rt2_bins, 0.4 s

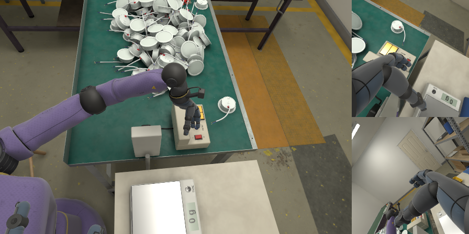R 435 53 530, 40 91 -7, 91 -40 -3, 83, tips 17 -11 104, 26 92 107, 7 92 107. L 710 321 220, 0 -77 -63, -51 -54 66, 83, tips 17 11 104, 26 -92 106, 7 -92 106. Camera 554 29 852, 15 47 -87, 99 -12 11

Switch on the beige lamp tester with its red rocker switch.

0 128 128 128 128 128 128 0 128 128 128 128 128 128 128 128 128 103 126 146 128 128 128 0 128 128 128 128 128 128 128 128 128
